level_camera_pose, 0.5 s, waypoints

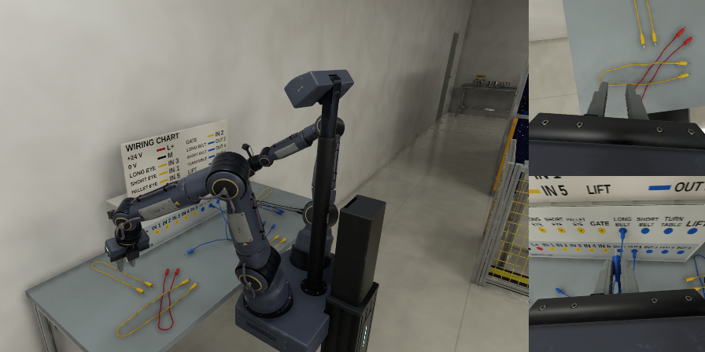R -140 586 1487, -73 56 39, 47 0 88, 11. L -407 637 860, -26 93 27, 74 0 68, 26. Base. Camera 890, 1 37 93, 100 -2 0
R465647622427556539547500588011 L398659465474593527574500568026 B500500500

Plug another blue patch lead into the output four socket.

R485686644441569541557500582000
